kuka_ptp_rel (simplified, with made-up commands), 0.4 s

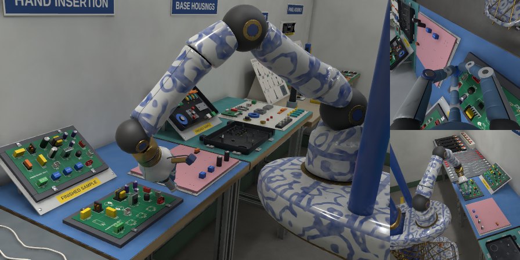R joints -57 51 0 90 -34 75 -17, 393 256 57, 19 -69 -69, 2 71 -70, 12, tips 0 -6 146, 15 8 147, -16 8 146. Torso joints 510. Base. Camera -248 958 510, 60 -74 -31, -77 -64 5

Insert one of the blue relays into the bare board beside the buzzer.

PTP_REL {A1 -3.42, A2 -2.63, A3 -7.83, A4 4.35, A5 4.72, A6 -6.21, A7 30.58}
GRIP(0.0)
SET_index({index_x -1.3, index_y 0.6, index_z -0.3})
